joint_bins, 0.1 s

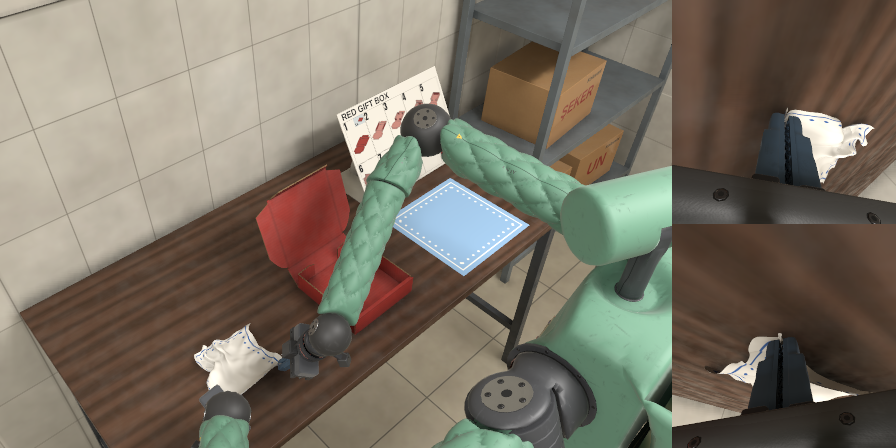R joints 101 -3 -117 110 -128 65 -104, 596 293 21, 52 22 -83, -72 64 -28, 2. L joints 66 92 -87 130 61 -42 -43, 594 468 24, 52 -21 -83, 85 4 53, 2. Torso joints 608. Base. Camera -81 777 1214, 53 -51 -68, -70 -72 0

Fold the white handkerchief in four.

128 128 128 128 128 128 128 0 128 128 128 128 128 128 128 11 128 128 128 128
